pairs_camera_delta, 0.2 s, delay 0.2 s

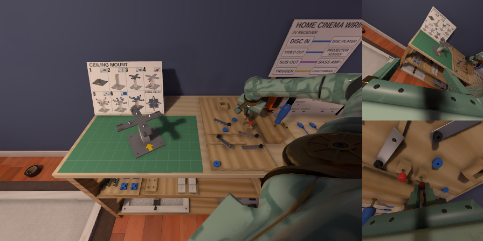R 356 -35 714, 29 46 84, -71 -48 51, 14. L -420 259 34, 1 -23 97, 93 -35 -9, 110. Base. Head -40 43. Camera 531, 0 -74 -68

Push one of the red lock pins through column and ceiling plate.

R: position x=+1 y=-28 z=-27 rotation rx=-0.1 ry=+0.0 rz=+0.0 grip=-14 | L: position x=+0 y=+0 z=+0 | base forward=+0 left=+0 turn_left=+0.0
